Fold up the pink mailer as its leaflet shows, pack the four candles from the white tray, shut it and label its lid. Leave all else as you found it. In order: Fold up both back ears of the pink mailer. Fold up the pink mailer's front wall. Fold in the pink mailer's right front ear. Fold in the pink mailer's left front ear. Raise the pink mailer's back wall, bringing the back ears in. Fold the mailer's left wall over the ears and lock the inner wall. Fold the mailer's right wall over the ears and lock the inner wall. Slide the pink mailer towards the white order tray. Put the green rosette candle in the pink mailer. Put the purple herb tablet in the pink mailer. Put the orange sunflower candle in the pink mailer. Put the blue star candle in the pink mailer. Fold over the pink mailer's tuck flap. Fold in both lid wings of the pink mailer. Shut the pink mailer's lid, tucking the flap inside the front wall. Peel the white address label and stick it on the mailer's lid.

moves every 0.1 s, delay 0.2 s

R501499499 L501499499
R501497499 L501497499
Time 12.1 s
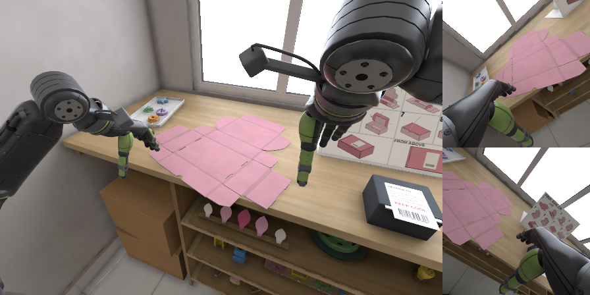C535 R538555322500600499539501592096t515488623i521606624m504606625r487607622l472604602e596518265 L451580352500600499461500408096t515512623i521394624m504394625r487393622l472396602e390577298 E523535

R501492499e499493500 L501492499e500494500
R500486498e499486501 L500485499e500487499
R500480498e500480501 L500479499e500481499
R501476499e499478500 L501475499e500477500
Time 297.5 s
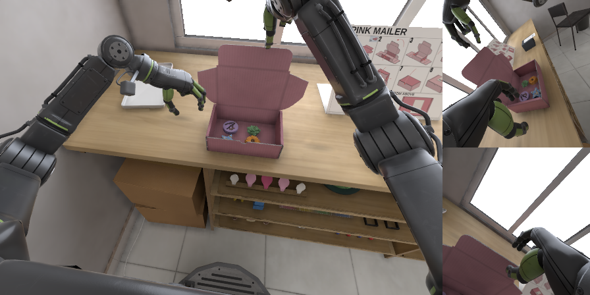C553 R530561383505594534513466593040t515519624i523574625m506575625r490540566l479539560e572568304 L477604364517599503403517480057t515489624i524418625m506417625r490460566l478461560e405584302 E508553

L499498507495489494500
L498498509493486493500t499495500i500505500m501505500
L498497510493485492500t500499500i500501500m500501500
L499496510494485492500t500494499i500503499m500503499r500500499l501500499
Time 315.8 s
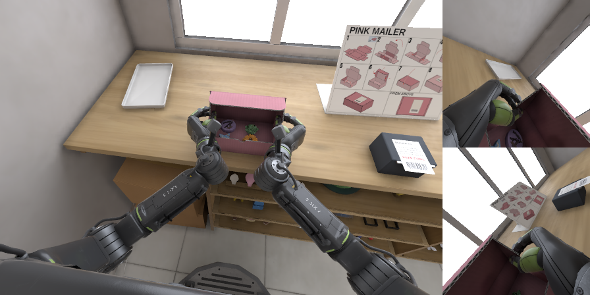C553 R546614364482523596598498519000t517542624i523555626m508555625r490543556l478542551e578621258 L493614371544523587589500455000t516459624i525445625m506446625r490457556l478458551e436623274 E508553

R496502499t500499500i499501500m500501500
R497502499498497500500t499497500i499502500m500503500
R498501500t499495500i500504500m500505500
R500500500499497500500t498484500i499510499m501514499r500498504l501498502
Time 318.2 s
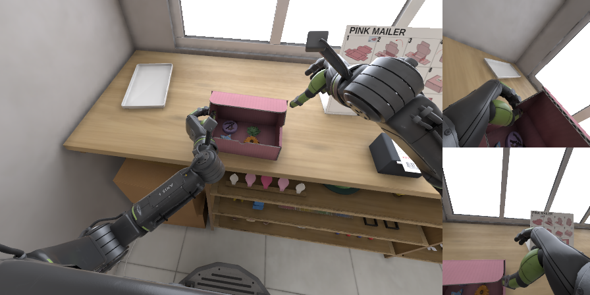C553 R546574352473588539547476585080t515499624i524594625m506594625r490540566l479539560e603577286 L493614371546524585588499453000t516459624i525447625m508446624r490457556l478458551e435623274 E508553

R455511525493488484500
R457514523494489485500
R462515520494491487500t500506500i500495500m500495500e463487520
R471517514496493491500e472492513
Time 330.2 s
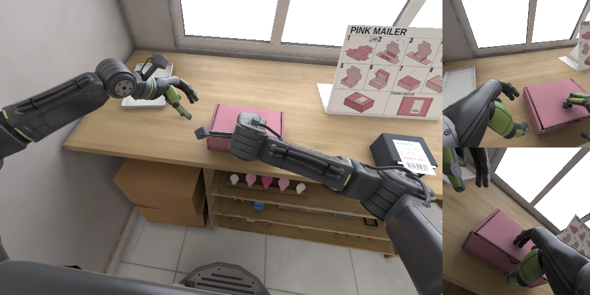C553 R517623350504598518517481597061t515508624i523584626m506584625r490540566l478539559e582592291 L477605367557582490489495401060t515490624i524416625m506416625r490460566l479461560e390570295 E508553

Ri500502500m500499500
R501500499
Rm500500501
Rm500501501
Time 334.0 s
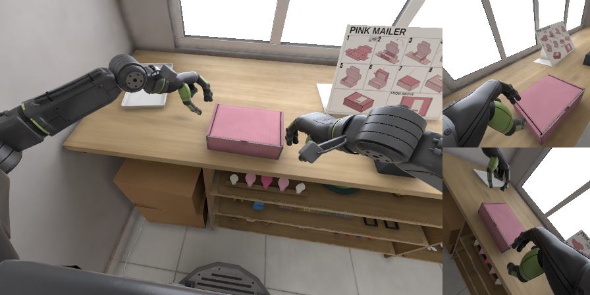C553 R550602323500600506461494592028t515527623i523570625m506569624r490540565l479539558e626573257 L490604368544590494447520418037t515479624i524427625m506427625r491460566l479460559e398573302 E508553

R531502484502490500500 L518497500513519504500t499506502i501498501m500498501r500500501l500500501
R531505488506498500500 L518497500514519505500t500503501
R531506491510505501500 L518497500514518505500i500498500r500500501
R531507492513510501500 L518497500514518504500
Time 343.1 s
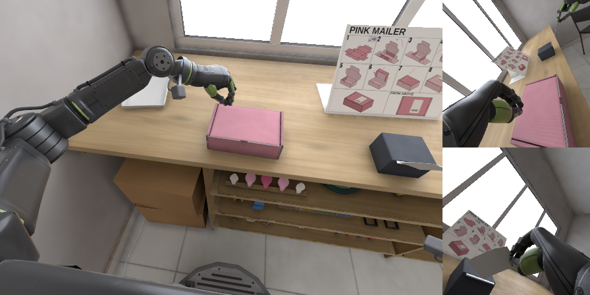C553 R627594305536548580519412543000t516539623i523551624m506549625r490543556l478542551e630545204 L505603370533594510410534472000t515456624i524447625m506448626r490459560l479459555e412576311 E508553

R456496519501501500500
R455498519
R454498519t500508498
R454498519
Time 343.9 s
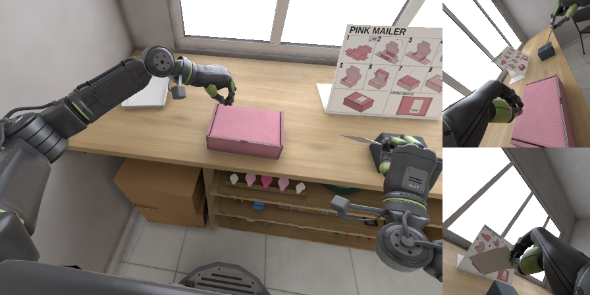C553 R589592322537547580520412543000t516539624i523551624m506549625r490543556l478542551e631565244 L505603370533594510410534472000t515456624i524447625m506448626r490459560l479459555e411575310 E508553

R454497519500501500500e471532548
R454498518e467540537
R455498519e464542529
R455498519e461541523 Le500496501
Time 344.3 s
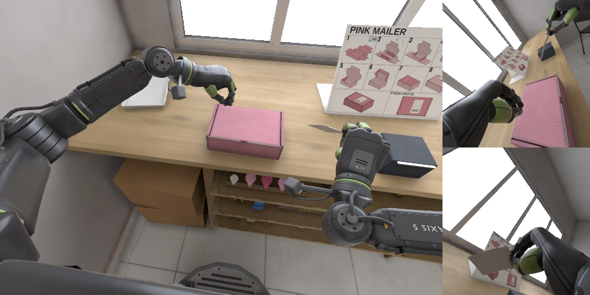C553 R569592331538547580520412543000t515539624i523551624m506548625r490543556l478542551e619578265 L505603369533594510410534472000t515456624i524447625m506448626r490459560l479459555e412575310 E508553

R455498519e457540519
R455497519e453539515
R455498519500500500500e450537511
R455498518e447533507
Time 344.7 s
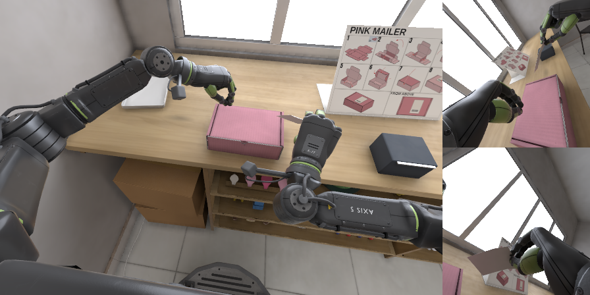C553 R549591340538547580520412543000t515539624i523551624m506548625r490543556l478542551e600596274 L505603369533594510410534472000t515456624i524447625m506448626r490459560l479459555e411575310 E508553

R455498518e447527505
R456498519
R460497517501500500500
R477497509
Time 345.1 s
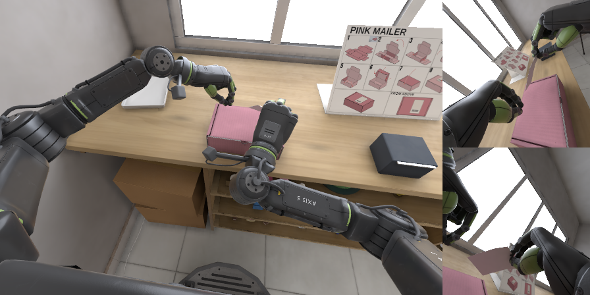C553 R530591349538548579520412543000t515539624i523551624m506548625r490543556l478542551e578608278 L505603369533594510410534472000t515456624i524447625m506448626r490459560l479459555e411575310 E508553

hold
R501499498
hold
R501500500500500499500
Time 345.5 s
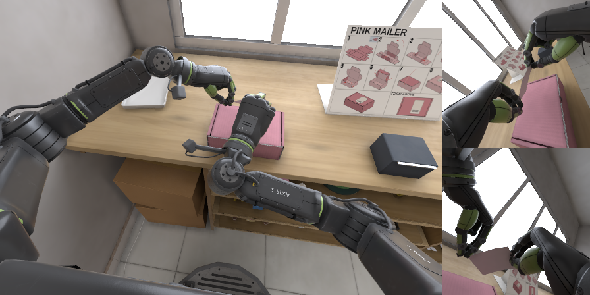C553 R524591352539547579520412542000t515539624i523551624m506548625r490543556l478542551e571608281 L505603369533594510410534472000t515456624i524447625m506448626r490459560l479459555e412575310 E508553

R500504505499501495500
R500507510498502490500
R500508511498502488500
R500508511498503488500
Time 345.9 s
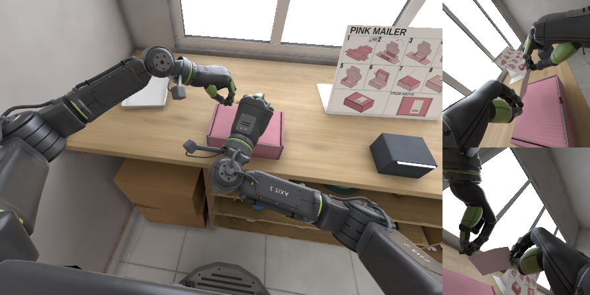C553 R524593354543545578514411544000t515539624i523551624m506548625r490543556l478542551e571607282 L505603369533594510410534472000t515456624i524447625m506448626r490459560l479459555e412575310 E508553

R500509511498503488500
R500508511498502488500
R500508511498502488500e497494507
R500508510498502490500e496494507
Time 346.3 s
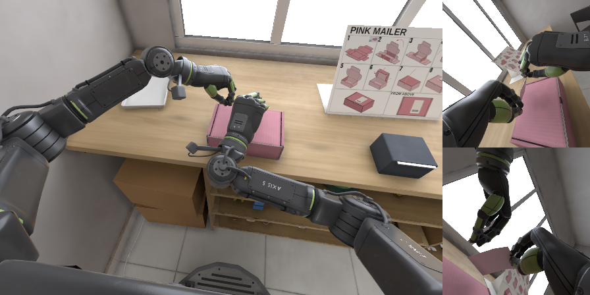C553 R524597359554538575499411546000t515539624i523551624m506548625r490543556l478542551e569606283 L505603369533594510410534472000t515456624i524447625m506448626r490459560l479459555e412575310 E508553

R500504505498501494500
L501498499
R501499498
hold
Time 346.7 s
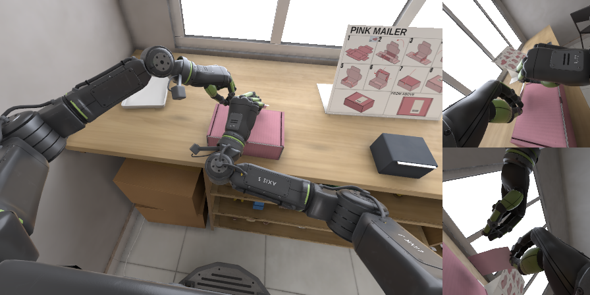C553 R523599362559534573491413548000t515539624i523551624m506548625r490543556l478542551e568604285 L505603369533594510410534472000t515456624i524447625m506448626r490459560l479459555e412574310 E508553

hold
hold
R502499499
hold
R502499498
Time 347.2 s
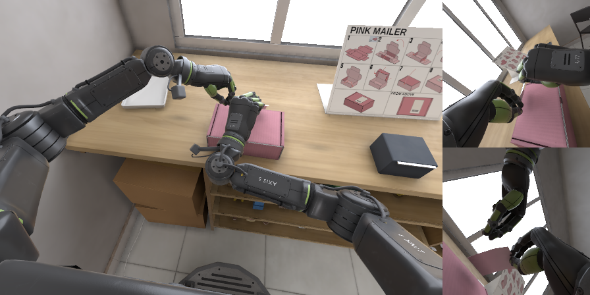C553 R524599362559534573491413548000t515539624i523551624m506548625r490543556l478542551e568604285 L505603369533594510410534472000t515456624i524447625m506448626r490459560l479459555e412574310 E508553

hold
hold
R500500499
R500505499501501500500
R499511498
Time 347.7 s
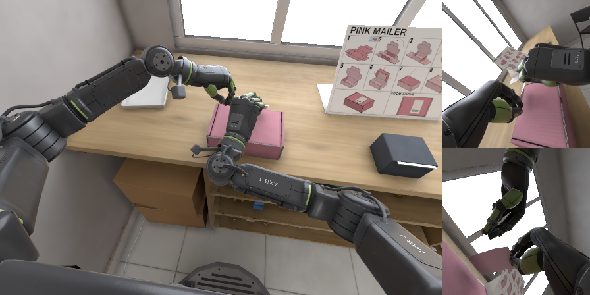C553 R524599362559534573491413548000t515539624i523551624m506548625r490543556l478542551e569604285 L505603369533594510410534472000t515456624i524447625m506448626r490459560l479459555e412574310 E508553

R499514496
R499514495
R499513493
R499512491
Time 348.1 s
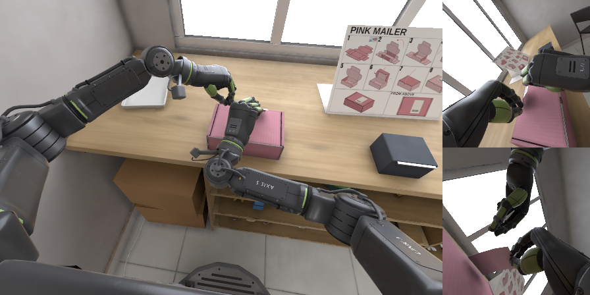C553 R523604361560534573491413548000t515539624i523551624m506548625r490543556l478542551e567606283 L505603369533594510410534472000t515456624i524447625m506448626r490459560l479459555e412574310 E508553

R499512491
R500513491 L504500500
R500513492 L520506505
R500514493 L538512509
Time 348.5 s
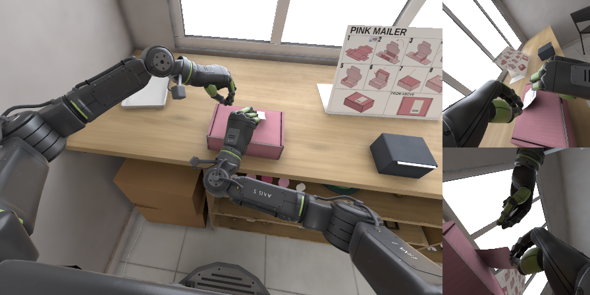C553 R523610358560534573491413548000t515539624i523551624m506548625r490543556l478542551e566609280 L505603369533594510410534472000t515456624i524447625m506448626r490459560l479459555e412575310 E508553

R500514494e497503498 L545515511
R500513495 L542515511501500501500
R500507497 L532516508
L522516505
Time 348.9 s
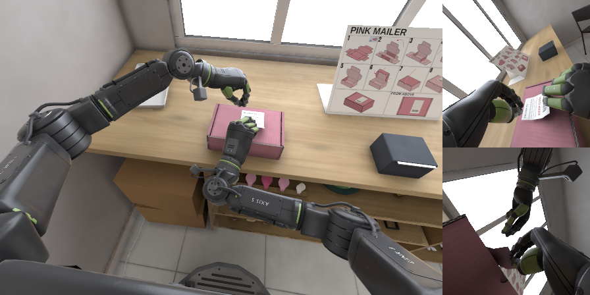C553 R522617355560534573491413548000t515539624i523551624m506548625r490543556l478542551e565611279 L520608374533594509410534472000t515456624i524447625m506448626r490459560l479459555e428577316 E508553

Rt498509497 L513517502
L506517500
L501518499
L500516499
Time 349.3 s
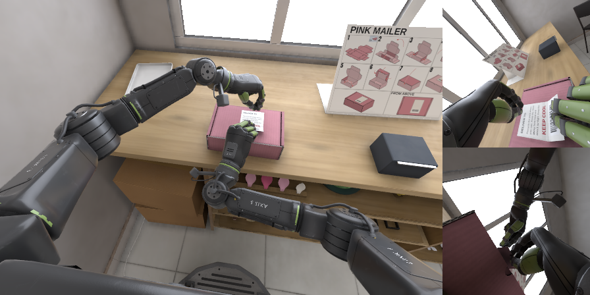C553 R522618355560534573491413548000t515539624i523551624m506548625r490543556l478542551e565611278 L529616376532594510410534472000t515456624i524447625m506448626r490459560l479459555e436580316 E508553

L500509499
Lt500495498i499503499m500504498
Lt501491497i499505499m500506497r500499499
Lt501490496i499506498r500499498l500500498
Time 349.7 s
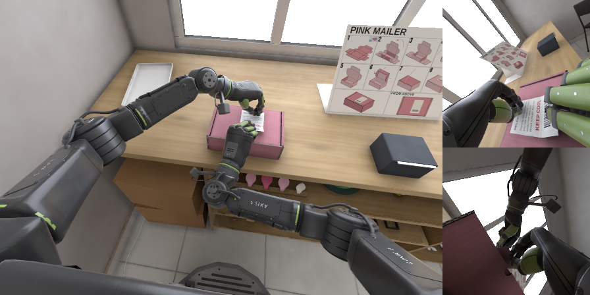C553 R522618355560534573491413548000t515539624i523551625m506548625r490543556l478542551e565611279 L529620377533594511410535472000t515455624i524446625m506448626r490459560l479459555e437583316 E508553

R500499499 Lr500499497
Ll500499498
L502503498t501492496r499499498l500499498
L501502495i498505498m499505497
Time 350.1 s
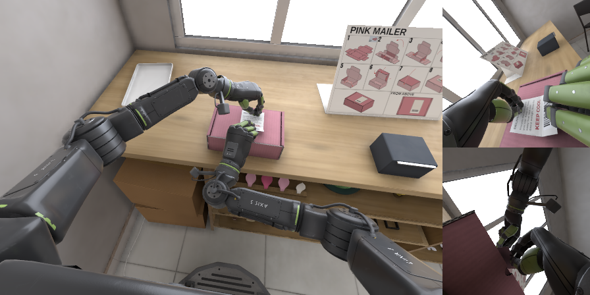C553 R522618355560534573491413548000t515539624i523551624m506548625r490543556l478542551e565611279 L529621377533594511410534472000t516454623i524447625m507448626r490458558l478459553e437583316 E508553

L500502492r500499499
L499501490i499504499r500499499
L499501489t501499499i500501500m499502499r500499498l500499499
Rt499506498i500497500m501498499 L498501489t501500500i500501500m500501500r500500501l501500501
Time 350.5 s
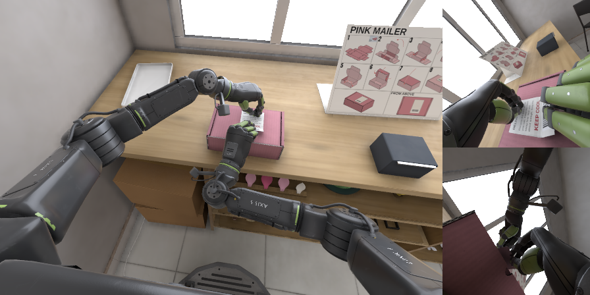C553 R522618355560534573491413548000t515539624i523551624m505548625r490543556l478542551e565611278 L529621375533594510410534472000t515454623i524447625m506448625r490457557l478458551e435583315 E508553

Ri500497499 L499501489t501499499r500501503l501501502
Rm500499499 L499501492t501495498i499504499m500504499
Rt499507497 L499501496499500501500t502492497i498505498m499505497r500501500
Lr500500498l500500499
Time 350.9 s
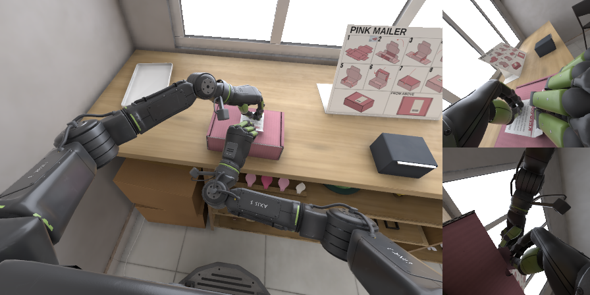C553 R522618355560534573491413548000t515539624i523551625m507548625r490543556l478542551e565611278 L529621371533594511410534472000t515454622i524446626m506448626r490458558l479459552e432584314 E508553

Lr500499498
Li499505498m501504498l500499499
L500502499t501493498l500499499
L500504499m501505498r500500499
L500505498t501493498
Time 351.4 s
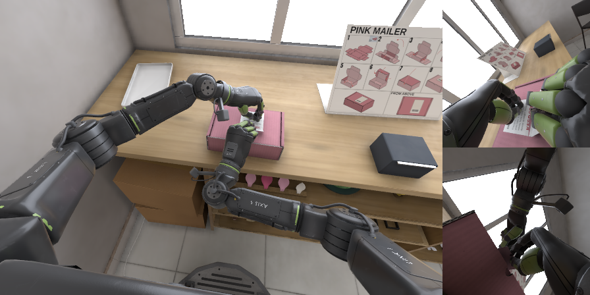C553 R522618355560534573491413548000t514539623i524551625m506548625r490543556l478542551e565611278 L528621371532594510410534472000t515453622i524447625m505449625r490457557l478458552e432584314 E508553

Rt500508497i499495498 L501506498t500492498
Rt500509497m500497499 L501506498
Rt500510497i498494498 L501507498i498506498
hold
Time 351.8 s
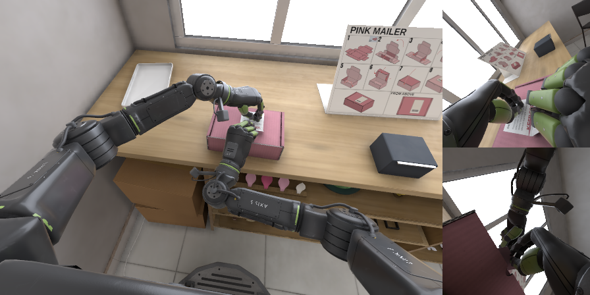C553 R522618355560534573491413548000t515539623i524551625m506548625r490543556l478542551e565611279 L528621371533594510410534472000t516452623i525446626m506449625r490457556l478458551e433584314 E508553

L501508498
Rt500508497m500499500
Rt500507498i499495498
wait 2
Rt500504499i499497499m500499500
Rt500501500i500499500m500500499
Rt500498500i500502500m500502500 L501508498
Rt500496500i500505500m500504500
Rt500492500i500510501m500512501r500499501l500499501
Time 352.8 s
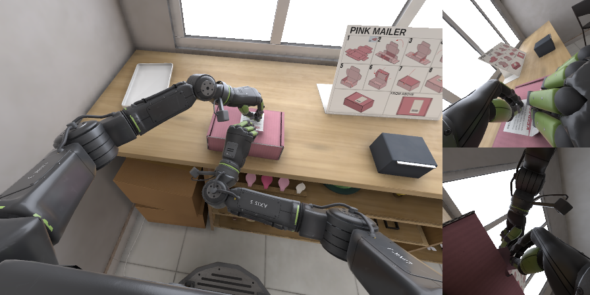C553 R522618355560534573491413548000t514538624i523552625m506547624r490543556l478542551e565611279 L528621372533594510410534472000t516451623i524445626m506449625r490457556l478458551e433584315 E508553

Rt501488500i500510500m500514501r500500503l500499504
Rt501488500r500498506l500499503
Rt501490500r500499503l501499506
Rt501493500m500502500r500497504l501499504
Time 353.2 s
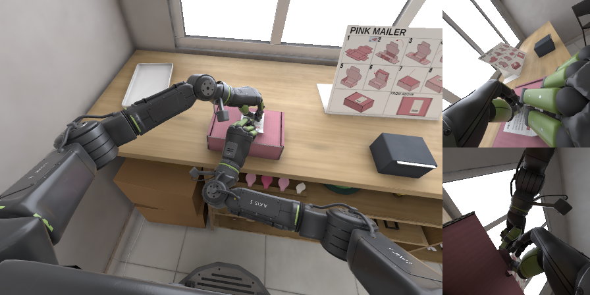C553 R522618355560534573491413548018t515528624i523562625m506561625r490542559l478540554e565611279 L529621372533594510410535472000t516451623i524445626m506449625r490457556l478458551e433584315 E508553

Rr500498504l501499504
Rt500496501l500500502
Rt500497501
Rr500501501
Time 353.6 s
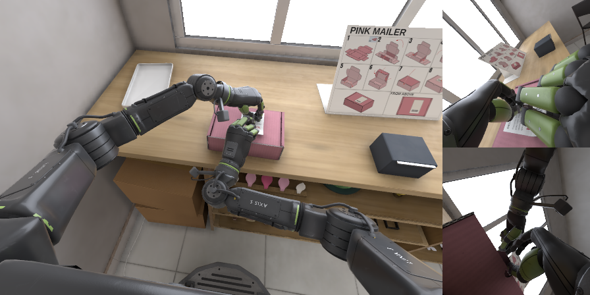C553 R522618356560534573492413548023t515525624i523563625m506563625r490539565l478539559e565611279 L529621372533594510410535472000t516451623i524445626m506449625r490457556l478458551e433584315 E508553

Rt500498501r500501501
hold
Rt500499501r500500501
R502500499
R502500497
R501500496t499499501
R500500495
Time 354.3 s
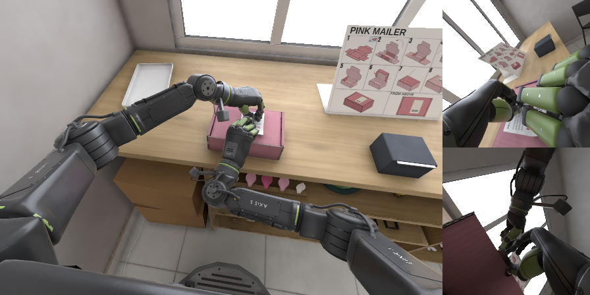C553 R522618355560534573491413548022t516526625i523563625m506563625r490540566l478539559e566611279 L529621372533594510410535472000t516451623i524445626m506449625r490457556l478458551e433584315 E508553

R500499494500500501500t498499500
R500499494t498499500
R500499495
Rt500501499
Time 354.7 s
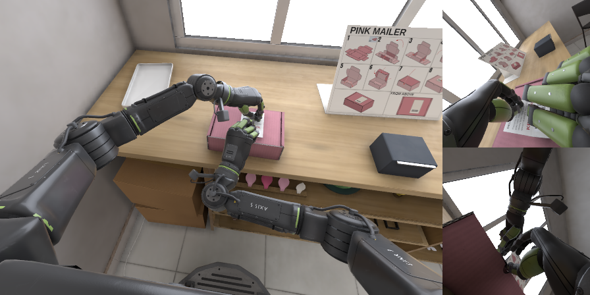C553 R522618353560535572492413548023t515526625i523563625m506563625r490540566l478539559e566612278 L529621372533594510410534472000t516451623i524445626m506449625r490457556l478458551e433584315 E508553

hold
Rt501503499
Rt501504500
R502499497
R504497492499499502500
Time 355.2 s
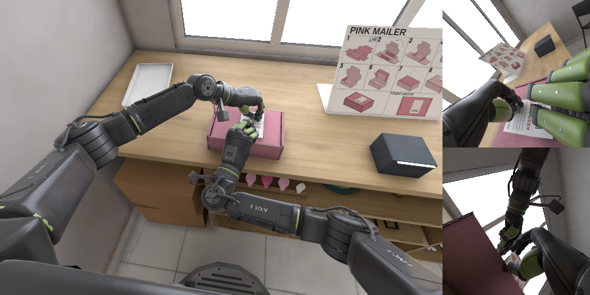C553 R522618352560534573492413548020t515528624i523563625m506563625r490540566l478539559e566612278 L529621372533594510410534472000t516451623i524445626m506449625r490457556l478458551e433584315 E508553

R508495489498497505500
R513495492496496508500
R517496497495496510500
R520495501494495513500
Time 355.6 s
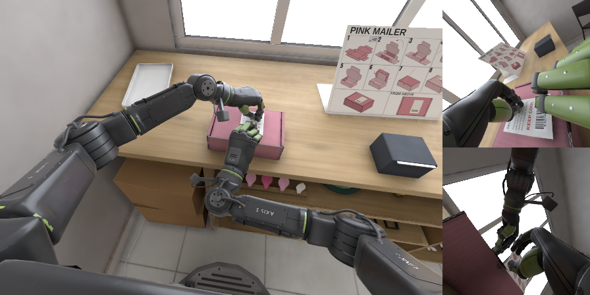C553 R524617349554541573496414551018t515530624i523563625m506563625r490540566l478539559e571612276 L529621372533594510410535472000t516451623i524445626m506449625r490457556l478458551e433584315 E508553

R522495504493494514500e529493495
R523495505493494514500e530491495
R523496504494495514500e529492492
R521498503494495513500 L500509498
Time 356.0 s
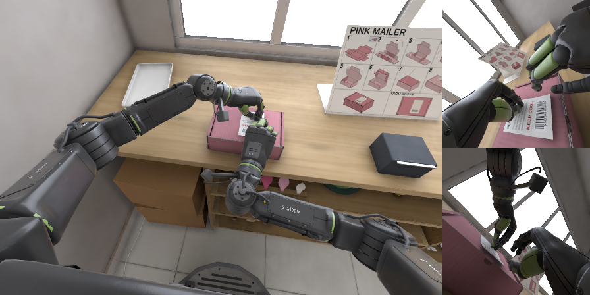C553 R532616351538558572508420560018t515530624i523563625m506563625r490540566l478539559e584610273 L528621372533594510410534472000t516451623i524445626m506449625r490457556l478458551e433584315 E508553

R518499503495495511500
R515502503496496509500
R511506502497498507500
R506510501498499504500
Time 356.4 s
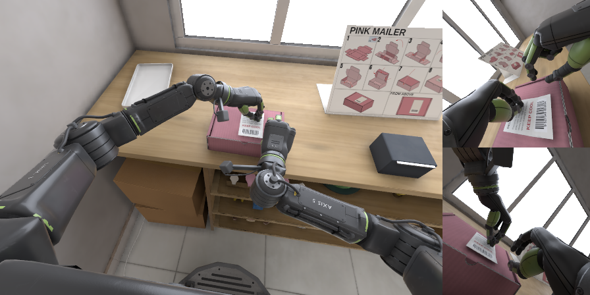C553 R540616352522569569517427566018t515531624i523563625m506563625r490540566l478539559e594607269 L528622372533594510410535472000t516451623i524445626m506449625r490457556l478458551e433584315 E508553

R503511500
R501506500
hold
hold
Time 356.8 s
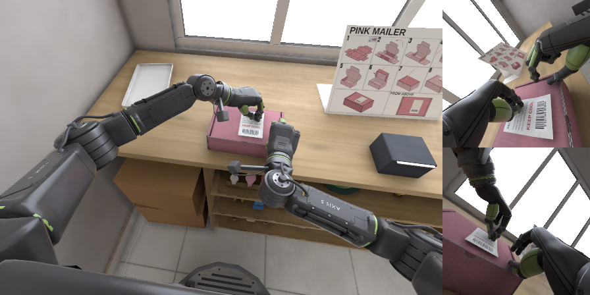C553 R541620352519571568519429568016t515532624i523563625m506563625r490540566l478539559e595608267 L528622372533594511410535472000t516451623i524445626m506449625r490457556l478458551e433584315 E508553

R500501500t499498500
R500503500t499497500
R501504500
R501504500t500495501
R501504501t500494502
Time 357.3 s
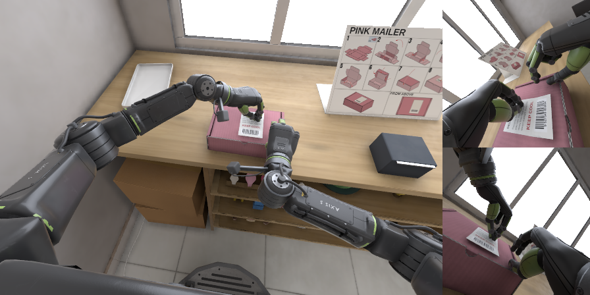C553 R541620352519570568519429568015t515534623i523563625m506563625r490540566l478539559e595608267 L528622372533594511410535472000t516451623i524445626m506449625r490457556l478458551e433584315 E508553

R501504501t500493502
R501505501t500492503
Rt500490503
Rt500489503
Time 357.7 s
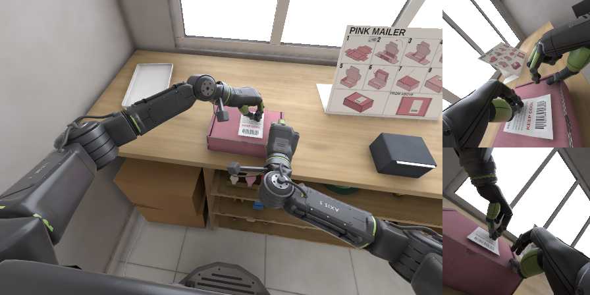C553 R541621352519570569519429568012t515536623i523563625m506563625r490540566l478539559e595608267 L528622372533594511411535472000t516451623i524445626m506449625r490457556l478458551e433584315 E508553

Rt500487503
Rt500486503
Rt500485503 L500509496
R501506501t500485502 L498508491
Rt500484502 L497507486
Rt500483502 L496507484
Rt499482503 L495506484
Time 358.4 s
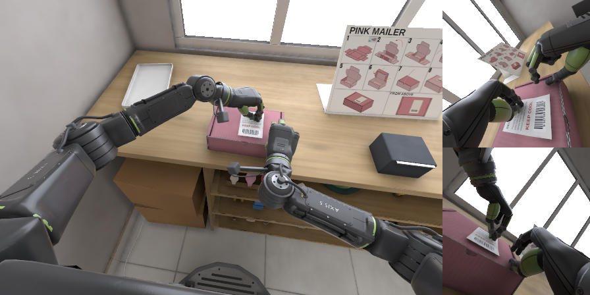C553 R541621352519570569519429567013t515535623i523563625m506563625r490540566l478539559e595608267 L528622370533594511411535472000t516451623i524445626m506448625r490457556l478458551e430585314 E508553

Rt499481503 L495506484
Rt499481503 L495506484
Rt499480503 L496506484
Rt499479503 L496506484
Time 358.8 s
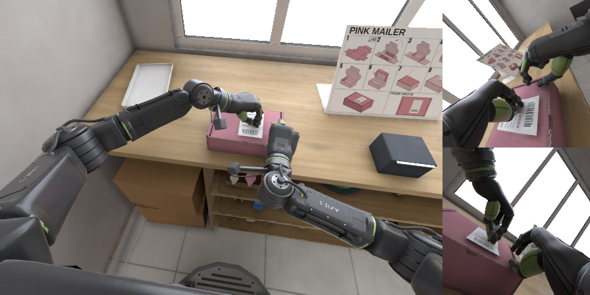C553 R541621352519570569519429567014t515534623i523563625m506563625r490540566l478539559e595608267 L526622364533594511410535472000t516451623i524445626m506448625r490457556l478458551e426585312 E508553

L495505484
Rt499478503 L495505484
R501506500t499477503 L495505485
L497505490
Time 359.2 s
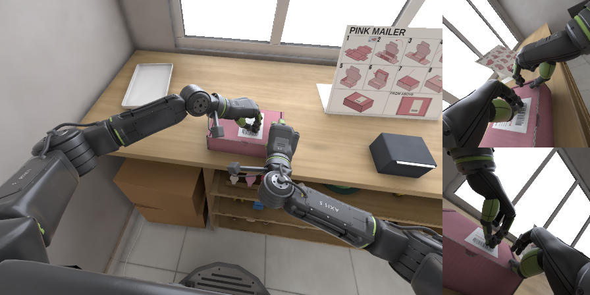C553 R541620352519570569519429567015t515534623i523563625m506563625r490540566l478539559e595608267 L525622358533594511410534472000t516451623i524445626m506448625r490457556l478458551e421586310 E508553

Rt499477503 L499505502
Rt499477503 L502505513
Rt499476502 L503505519
R500507500t499476502 L503505520
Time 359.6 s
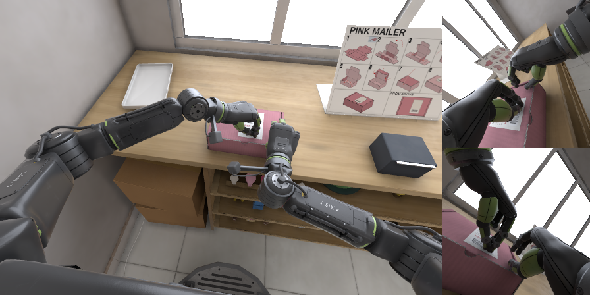C553 R541620353519570569519428567016t515532624i523563625m506563625r490540566l478539559e595608267 L524622357533594510410534472000t516451623i524445626m506449625r490457556l478458551e422586311 E508553

L502505521
Rt499476502 L502505521
R500507499t499476502 L502505520
L502505520
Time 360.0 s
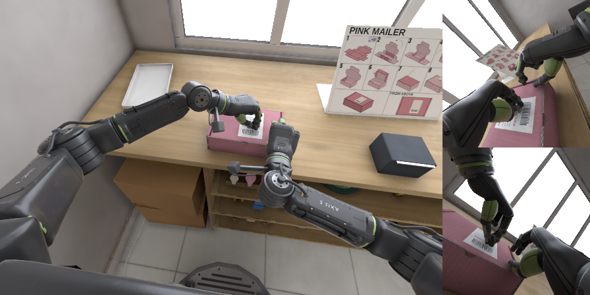C553 R541620353519570569519428567016t516532624i523563625m506563625r490540566l478539559e595608267 L526622365533594510410534472000t516451623i524445626m506449625r490457556l478458551e428585313 E508553

L502505520
Rt498475502 L502505520
L503505520
R500506499 L502505517
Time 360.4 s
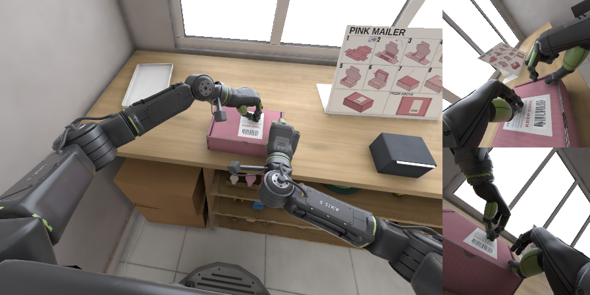C553 R541620353519570569519428567017t516532624i523563625m506563625r490540566l478539559e595608267 L527621374533594510410534472000t516451623i524445626m506449625r490457556l478458551e435584315 E508553

L500506510
R500507499t498476501
hold
hold
